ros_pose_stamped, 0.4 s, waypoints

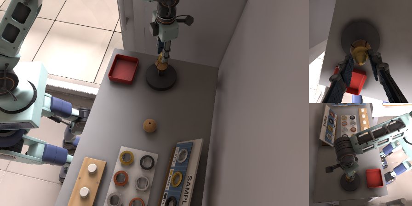R 598 127 175, -1 0 -100, 31 -95 0, 34. Camera 512 -493 952, 5 46 -89, 100 -6 2
pose: {position: {x: 0.5979, y: 0.1270, z: 0.1745}, orientation: {x: 0.988, y: 0.155, z: -0.004, w: 0.001}}
gripper: {position: 0.0337}

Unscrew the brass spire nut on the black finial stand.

pose: {position: {x: 0.5982, y: 0.1269, z: 0.1743}, orientation: {x: 0.982, y: 0.187, z: -0.003, w: 0.001}}
gripper: {position: 0.0000}
